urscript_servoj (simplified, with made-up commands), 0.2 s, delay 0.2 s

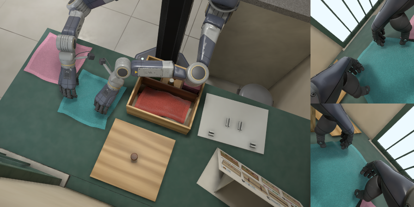R joints 66 56 -70 94 54 -70 1, 540 -307 37, 2 0 -100, 97 25 2, 49, tips 15 15 124, 21 79 126, 4 79 125, -13 80 122, -28 82 110. L joints -5 75 -82 66 44 -66 52, 555 -150 39, 2 0 -100, -91 42 -2, 49, tips 15 -15 124, 21 -79 126, 4 -79 125, -13 -80 122, -27 -82 109. Torso joints 502. Base. Camera 896 139 1130, -36 -6 -93, -32 94 7
right: servoj([1.1571, 0.9745, -1.2295, 1.6427, 0.9440, -1.2253, 0.0193])
right: rq_move(124)
right: set_thumb([0.015, 0.015, 0.124])
right: set_index([0.021, 0.079, 0.126])
right: set_middle([0.004, 0.079, 0.125])
right: set_ring([-0.013, 0.080, 0.122])
right: set_little([-0.028, 0.082, 0.110])
left: servoj([-0.0959, 1.3151, -1.4310, 1.1549, 0.7731, -1.1461, 0.8991])
left: rq_move(124)
left: set_thumb([0.015, -0.015, 0.124])
left: set_index([0.021, -0.079, 0.126])
left: set_middle([0.004, -0.079, 0.125])
left: set_ring([-0.013, -0.080, 0.122])
left: set_little([-0.027, -0.082, 0.109])
set_torso([0.502])
set_base([0.000, 0.000, 0.0000])

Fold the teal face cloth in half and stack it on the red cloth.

right: servoj([1.1687, 0.9494, -1.2445, 1.6446, 0.9268, -1.2094, 0.0124])
right: rq_move(119)
right: set_thumb([0.015, 0.014, 0.124])
right: set_index([0.021, 0.080, 0.126])
right: set_middle([0.004, 0.080, 0.125])
right: set_ring([-0.013, 0.081, 0.122])
right: set_little([-0.028, 0.083, 0.109])
left: servoj([-0.0939, 1.2941, -1.4382, 1.1570, 0.7570, -1.1349, 0.9061])
left: rq_move(117)
left: set_thumb([0.015, -0.014, 0.124])
left: set_index([0.021, -0.080, 0.126])
left: set_middle([0.004, -0.080, 0.125])
left: set_ring([-0.013, -0.081, 0.122])
left: set_little([-0.027, -0.083, 0.109])
